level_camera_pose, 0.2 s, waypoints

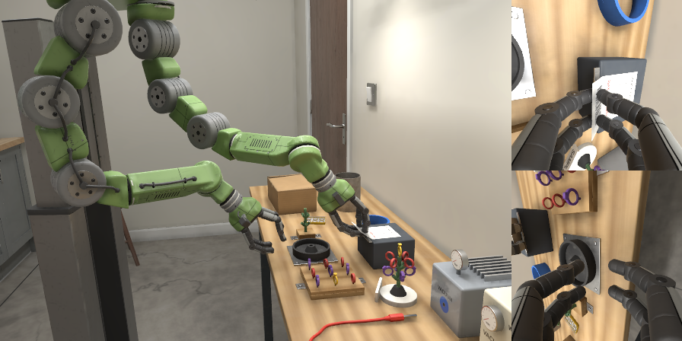R 28 454 1027, 67 74 8, -74 67 -9, 28, tips 19 -22 147, 18 22 146, -18 22 146, -18 -22 146. L 251 421 1009, 56 83 6, 82 -56 9, 0, tips 19 7 147, 18 -8 147, -18 -8 147, -18 7 148. Base. Camera 1315, -1 24 97, 100 5 0
R507614507567574508426567491028t500500500i500500500m500500500r500500500 L563605502556583506582444509000t500500500i500500500m500500500r500500500 B500500500

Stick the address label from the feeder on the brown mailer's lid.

Ri500499500m500499500 L562604502556583506582444509001t500493496i500512494m500512494r500485493
